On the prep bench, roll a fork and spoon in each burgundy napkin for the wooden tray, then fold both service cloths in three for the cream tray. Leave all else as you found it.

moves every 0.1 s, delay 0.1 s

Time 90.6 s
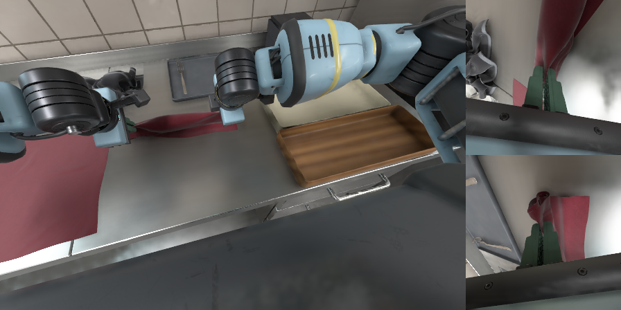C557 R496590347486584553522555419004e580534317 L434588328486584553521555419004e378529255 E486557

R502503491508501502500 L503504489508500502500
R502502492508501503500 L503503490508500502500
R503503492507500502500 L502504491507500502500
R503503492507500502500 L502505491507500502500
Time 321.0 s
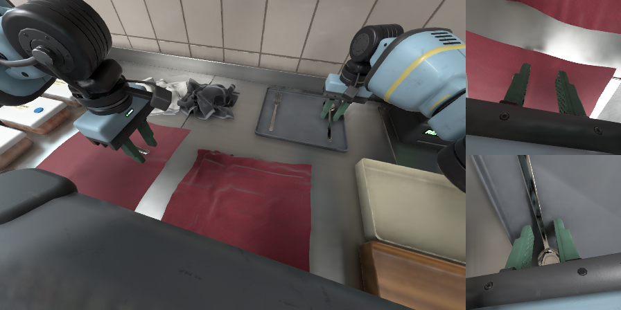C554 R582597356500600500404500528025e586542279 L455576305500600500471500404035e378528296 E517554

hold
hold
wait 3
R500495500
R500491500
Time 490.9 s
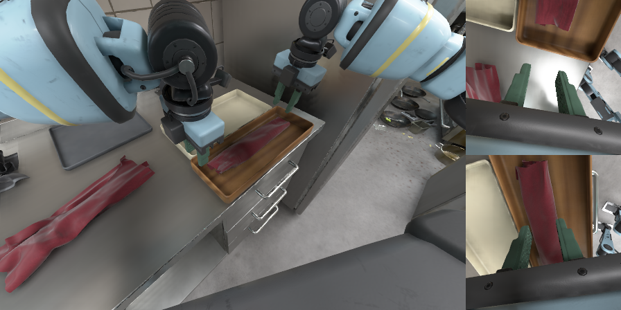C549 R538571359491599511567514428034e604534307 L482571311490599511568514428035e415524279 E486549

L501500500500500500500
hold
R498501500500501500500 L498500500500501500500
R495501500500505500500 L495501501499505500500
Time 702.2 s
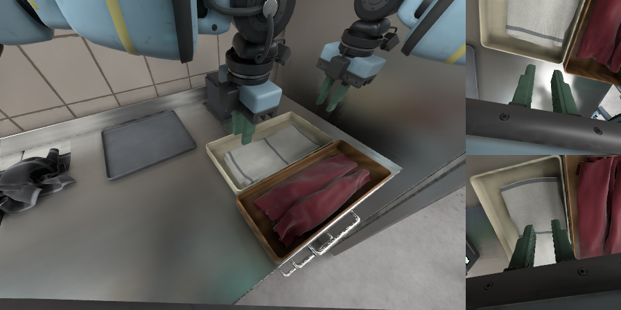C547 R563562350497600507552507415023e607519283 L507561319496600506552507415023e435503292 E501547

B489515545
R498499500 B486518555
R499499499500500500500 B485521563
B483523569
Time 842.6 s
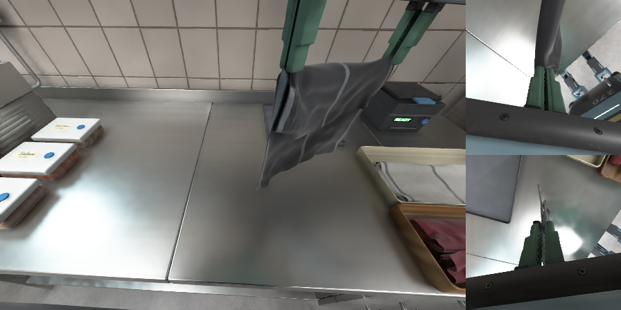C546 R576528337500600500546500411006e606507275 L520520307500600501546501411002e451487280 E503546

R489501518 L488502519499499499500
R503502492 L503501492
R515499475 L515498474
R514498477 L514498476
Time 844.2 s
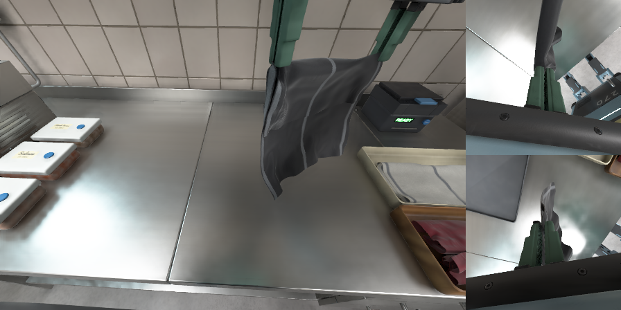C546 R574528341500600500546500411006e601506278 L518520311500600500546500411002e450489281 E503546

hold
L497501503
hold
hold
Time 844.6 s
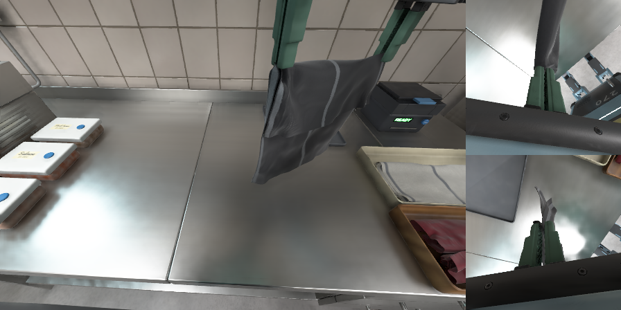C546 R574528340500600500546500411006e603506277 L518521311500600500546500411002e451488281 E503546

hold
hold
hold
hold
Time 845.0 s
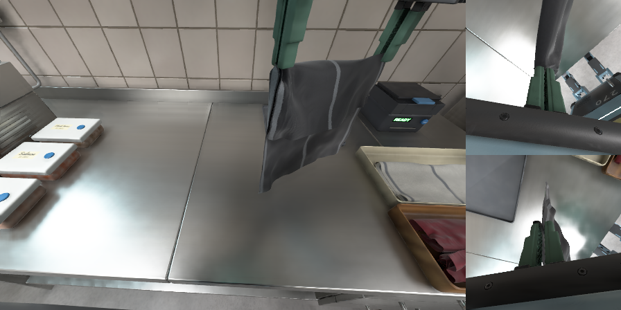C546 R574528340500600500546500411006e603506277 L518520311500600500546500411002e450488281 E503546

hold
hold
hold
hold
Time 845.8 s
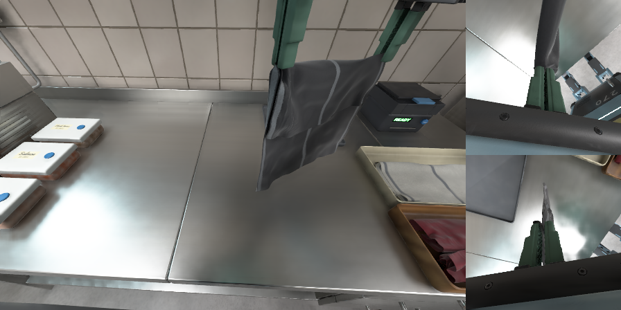C546 R574528340500600500546500411006e602507277 L518520311500600500546500411002e450488281 E503546

hold
hold
hold
hold
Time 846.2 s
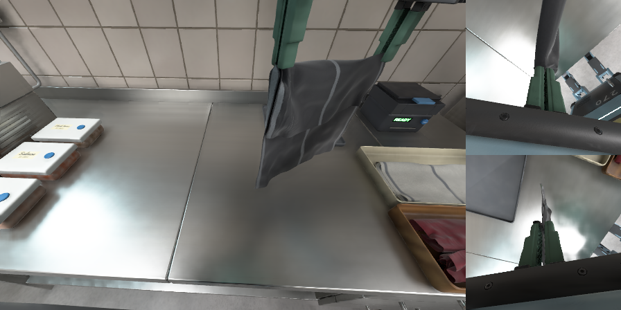C546 R574528340500600500546500411006e602507277 L518520311500600500546500411002e450488281 E503546

hold
hold
B501499497
B505494487
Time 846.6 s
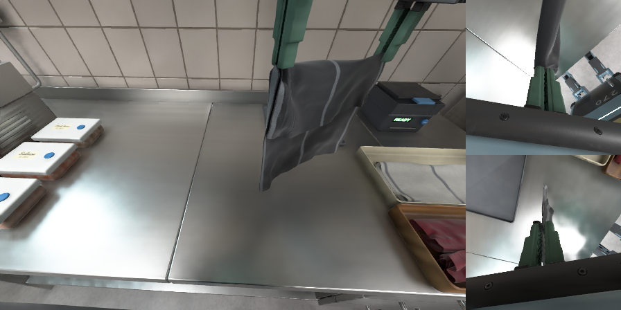C546 R574528340500600500546500411006e602507277 L518520311500600500546500411002e450488281 E503546

B510488472
B515482458
B519476447
B522472438
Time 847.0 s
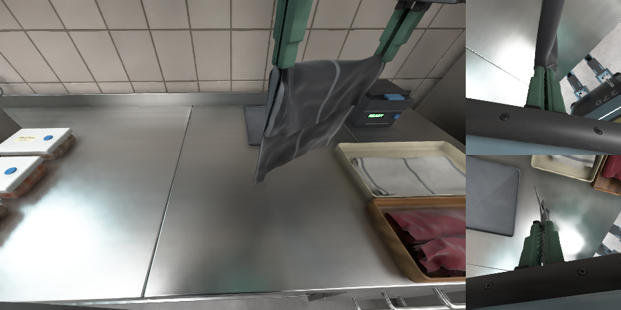C546 R575527340500600500546500411006e600506278 L518520311500600500546500411002e447488279 E503546

B524470432
B525468429
B525468429
B524470432
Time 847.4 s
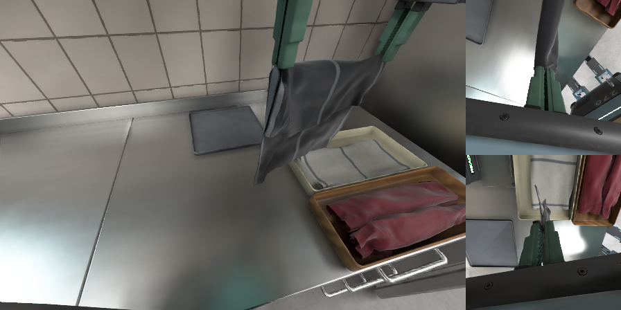C546 R574528340500600500546500411006e599506279 L518520311500600500547500411002e446488278 E503546

R500500499500500500490 B521473438
L499499499 B518476447
B515481458
B510488471
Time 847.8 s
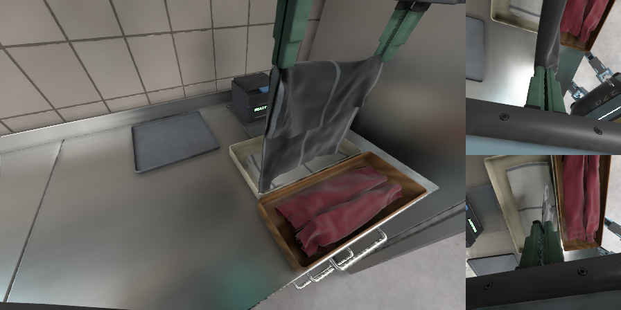C546 R574528340500600500546500411005e600507278 L518520311500600500547500412002e448488279 E503546

R498499500 B505494486
hold
hold
hold
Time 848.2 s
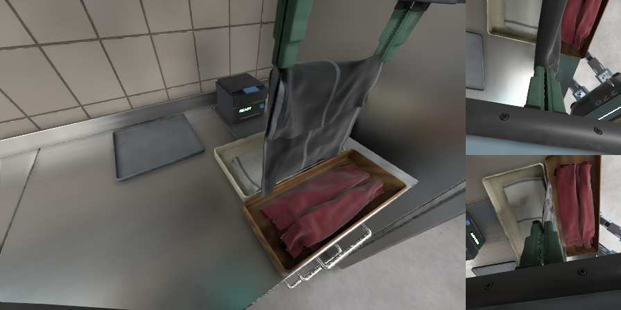C546 R574528340500600500547500411005e603507277 L518520311500600500547500412002e451488281 E503546

hold
hold
hold
hold
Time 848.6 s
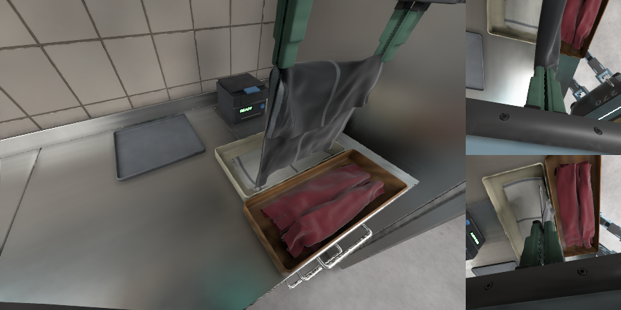C546 R574528340500600500546500411005e602507277 L518520311500600500547500412002e450488281 E503546

hold
hold
E495505
E489512
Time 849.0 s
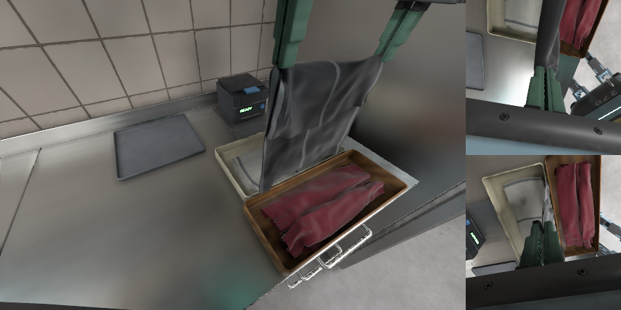C546 R574528340500600500546500411005e602507277 L518520311500600500547500412002e450488281 E503546

E487514
hold
hold
hold
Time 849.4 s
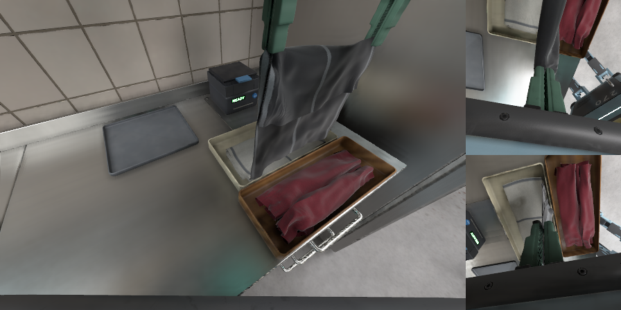C549 R569527344500600500551500414005e600506283 L515519312500600500551500414002e448487279 E500549

hold
hold
hold
hold
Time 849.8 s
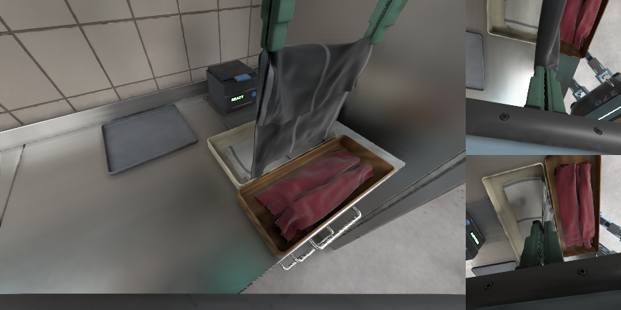C549 R569527344500600500551500414005e600506283 L514519312500600500551500414002e448487279 E500549

hold
hold
hold
hold
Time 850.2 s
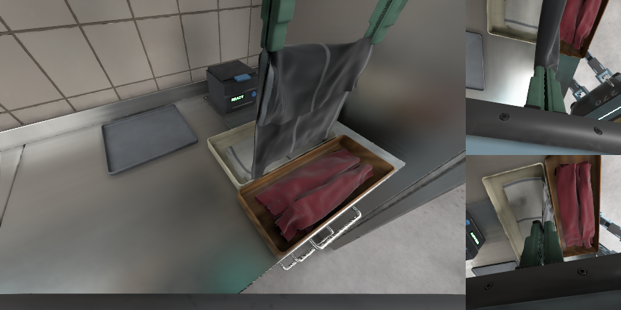C549 R569527344500600500551500414005e600506283 L514519312500600500551500414002e448487279 E500549

hold
hold
hold
hold
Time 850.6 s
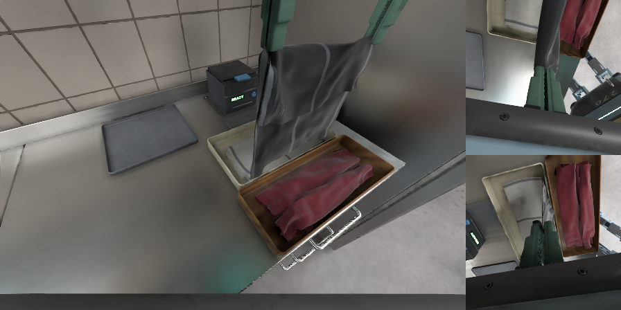C549 R569527344500600500551500414005e600506283 L514519312500600500551500414002e448487279 E500549

hold
hold
hold
hold
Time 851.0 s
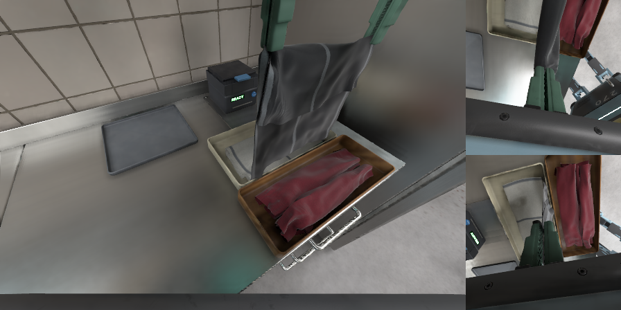C549 R569527344500600500551500414005e600506283 L514519312500600500551500414002e448487279 E500549

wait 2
R502499501500501500500 L501500502500501500500
R504498502 L502501504
R504498503500502500500 L503501505500501500500
R504499503 L503502506500502500500
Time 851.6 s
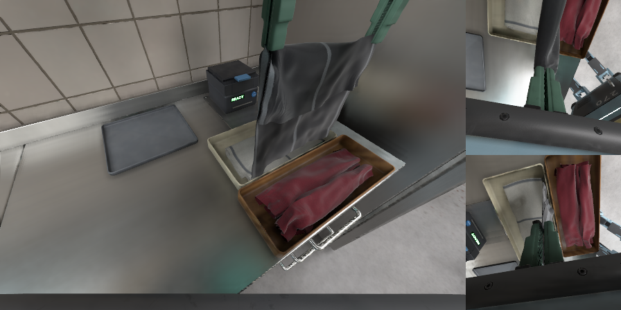C549 R569526345500600500550500413005e600505283 L515519313500600500550500414002e449488279 E500549

R504499503500502500500 L502503506500502500500
R504500504 L502503507
R503501504 L501503507500501500500
R502502504500501500500 L500504506
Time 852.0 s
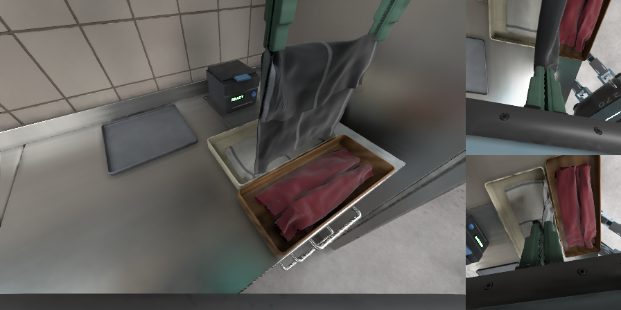C549 R571526346500600500548500412005e599505283 L516520316500600500548500413002e451489280 E500549

R500503504 L500505505500501500500
R498505505 L499505505
R497507506 L497507505
R496509506 L496509506
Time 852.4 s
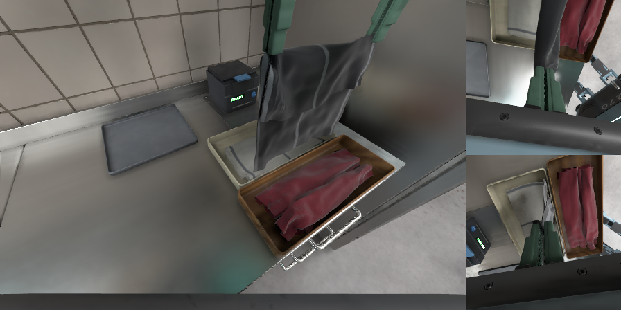C549 R572527348500600500547500412005e598506284 L516522318500600500547500412002e452491281 E500549

R495510507 L495510507
R495510508 L495510508
R494510510 L494510510
R493511511501500500500 L493511511501500501500
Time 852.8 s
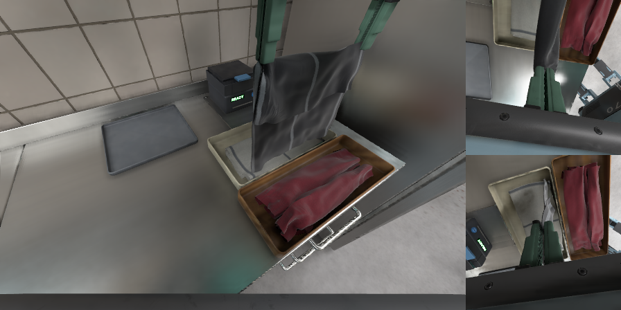C549 R570531351500600499547500412005e596508286 L514527321500600500547500412002e449493283 E500549

R493511512 L492511513
R493511513502501501500e491502506 L493512513501500500500
R491513514e489503506 L492513514501500500500
R491513514e487505506 L491513514501500501500
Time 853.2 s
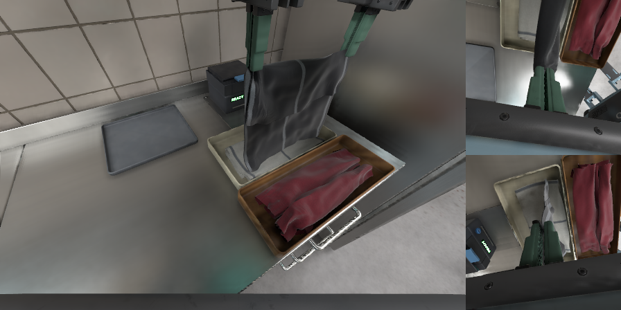C549 R566536357499600501547501412005e592510289 L511532327500600501547501412002e447495285 E500549

R491514514501500500500 L491513514
R491513515502500501500 L492514514501500500500
R491514514 L492514514502500501500
R492514514 L492514514
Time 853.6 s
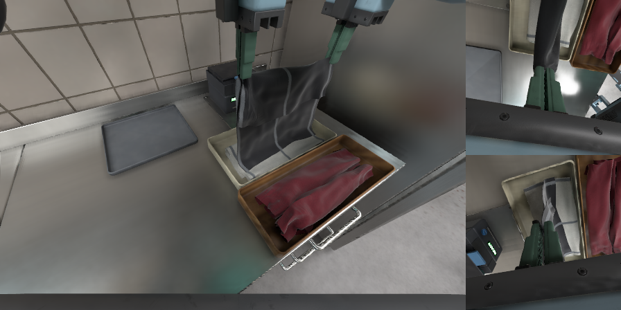C549 R563542362499600502547502412005e586512292 L507537332499600502547502412002e445498288 E500549

R492515514501500501500 L492515514
R491515514502500501500 L492515514502500500500
R492515513502500501500 L492515513502500501500
R493514512502500501500 L493514511502500501500
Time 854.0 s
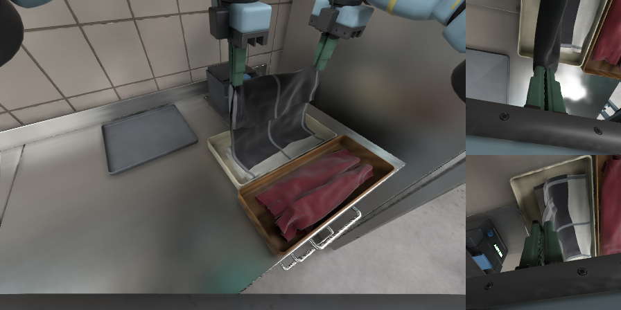C549 R559549369497600504547505412005e578516295 L503544339498600505547505412002e444502290 E500549

R494513511 L494513511
R494512510502500500500 L494512510501500501500
R494511510 L494511509501500501500
R495510509501501501500 L495510508502500501500
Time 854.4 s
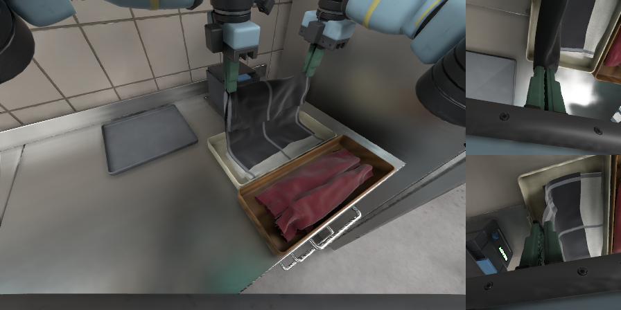C549 R556555374497600507547507412005e572520297 L500550344496600507547507412002e443505292 E500549

R495510508501501501500 L495509508
R496508507502500500500 L496509507
R496508506 L496508506501500500500
R497507505501500501500 L497506505
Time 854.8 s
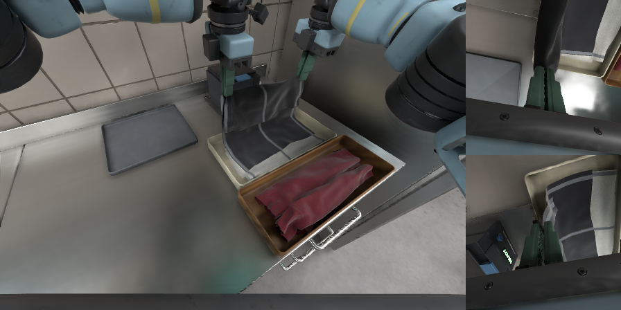C549 R554559377496600508547509412005e565522298 L498555348496600508547509412002e442507293 E500549

L498503503
hold
R500500500
hold
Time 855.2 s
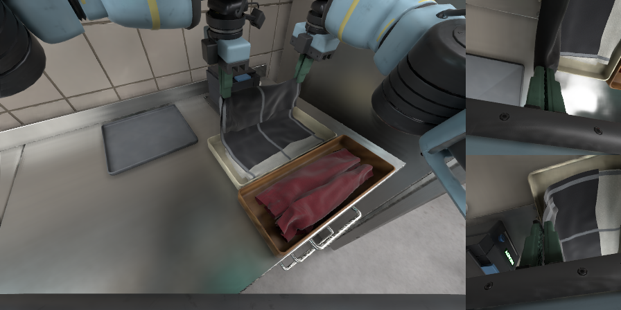C549 R553561379495599509547511412005e561524298 L497556349496599509547510412002e442508293 E500549

hold
hold
hold
hold
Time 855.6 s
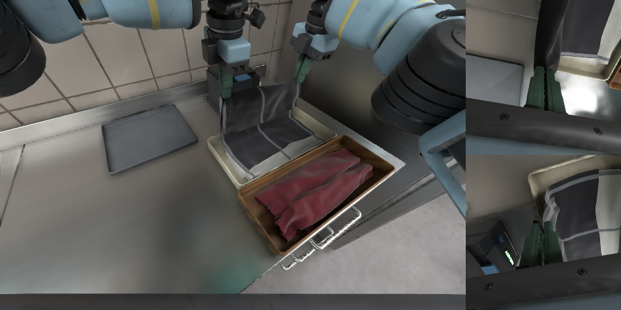C549 R553561379495599509547511412005e561524298 L497556349496599509547510412002e442508293 E500549

hold
hold
hold
R500502501 L499503501501500501500
R499505503501500501500e511502501 L499505501502500501500
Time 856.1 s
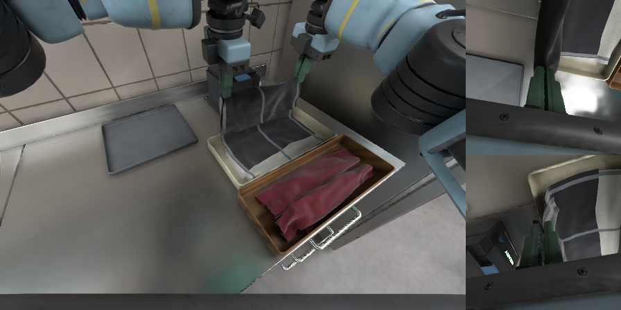C549 R553561379495599509547511412005e561524298 L497556349496599509547510412002e442508293 E500549

R499507503502500501500e524502500 L499506501502500501500
R500507502503501501500 L500506501502500501500e500498499
R500509500502500502500 L500507501502500502500
R500508499502500502500 L500506500503501502500
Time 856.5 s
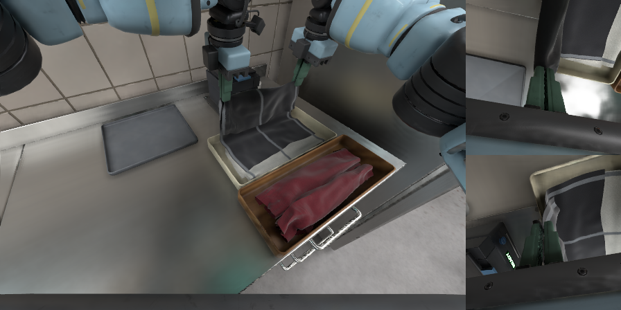C549 R553564379494599512547514413005e569524298 L497559350494599512547514413002e441508293 E500549

R500510498503500502500 L501508498503501501500
R502510497503500502500 L502508497503500501500
R504510495503500502500 L504509495503500502500
R504510494503500502500 L504509493503500502500
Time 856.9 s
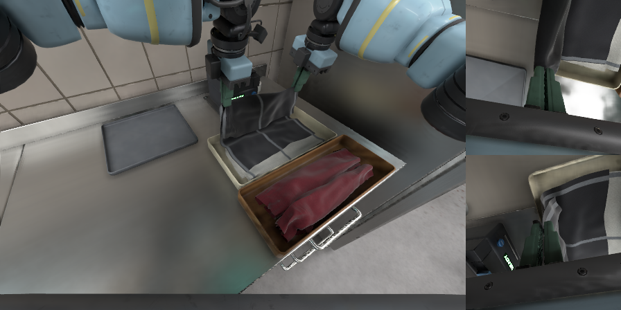C549 R553569379492598516546518413005e580526297 L497563349491598517546519413002e440507293 E500549

R505508492503500502500 L505508492503500502500
R505506491504500503500 L505507491504500502500
R505504491504500503500 L507507489504500502500
R506504491504500503500e525501491 L507506488504500502500
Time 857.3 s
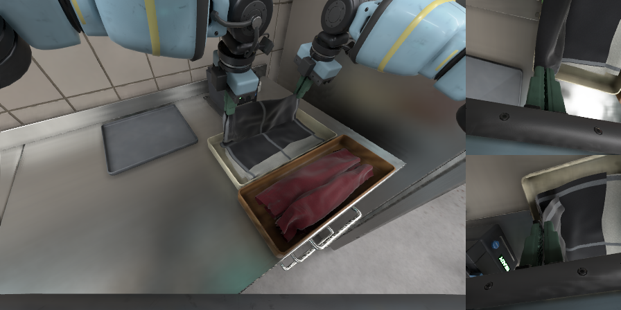C549 R555572375488597522546525415005e593528294 L500566345489597522546525414002e440506293 E500549

R506505490504500502500e525501488 L507506488505500503500
R506505490505500503500e525502488 L508507488505500503500
R506505490505500503500 L508508488505500503500
R506505490505500503500 L507507489505500502500
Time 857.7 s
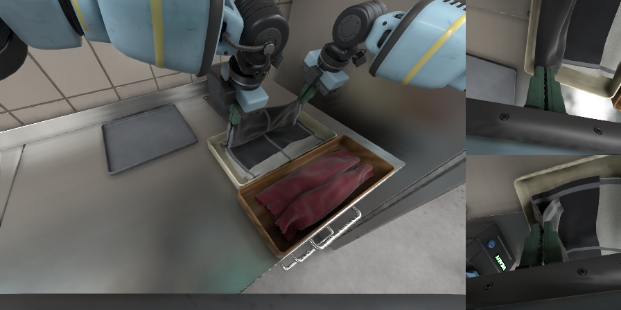C549 R558575371485594529545533417005e604529290 L503570340485594529544533417002e442504291 E500549

R506507490504500503500 L507508489505500502500
R506507491504500503500 L507509489504500503500
R505507492504500503500 L507510489504500503500
R505508492504500502500 L507510489504500502500
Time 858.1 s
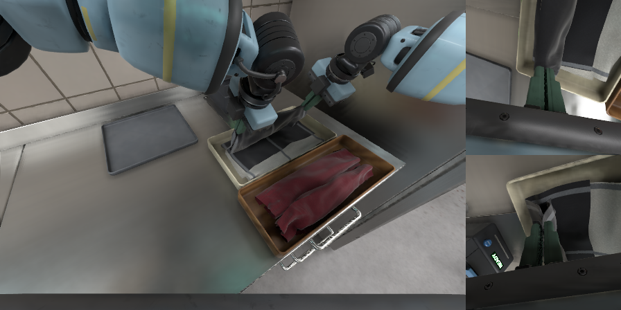C549 R561578367481592535543540419005e613532284 L506573335481592535543540419002e445503290 E500549

R505509492504500502500 L506510490504500502500
R505509492504500502500 L505510491504500502500
R504508493503500502500 L505510492503500501500
R504507494502500502500 L504509493502500501500
